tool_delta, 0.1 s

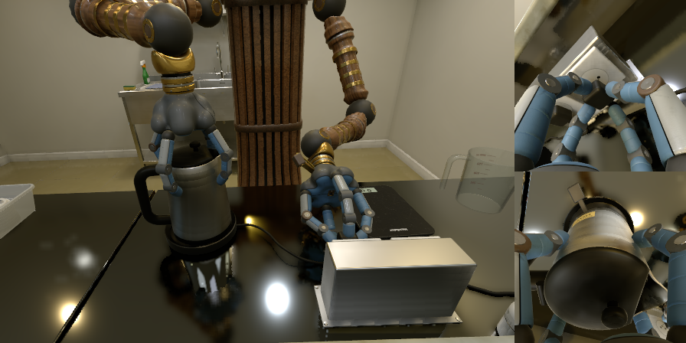R -152 265 505, 0 100 0, 94 0 -34, 114, tips 0 -68 178, 69 1 179, 0 65 179, -67 1 178. L 157 353 381, 3 31 -95, -100 -2 -3, 29, tips 0 24 177, 29 0 177, 0 -24 178, -32 0 179. Camera 431, -2 47 88, 100 4 0

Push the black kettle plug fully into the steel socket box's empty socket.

R500499499500500500485t500523496i468498492m500469491r532499491 L500501501500500500485t498467477i455502469m499549459r558498447
